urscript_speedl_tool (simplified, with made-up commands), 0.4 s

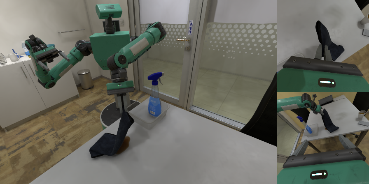R -461 219 719, 76 43 -49, -60 16 -78, 110. L -85 356 451, 8 85 -52, -99 0 -15, 8. Camera 1322, -3 51 86, 100 6 0

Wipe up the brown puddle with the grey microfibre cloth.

right: speedl(in_tool([0.000, 0.000, 0.000, 0.00, 0.00, 0.00]), a=5)
right: rq_move(0)
left: speedl(in_tool([-0.107, 0.001, 0.165, 0.03, -0.06, -0.04]), a=5)
left: rq_move(237)
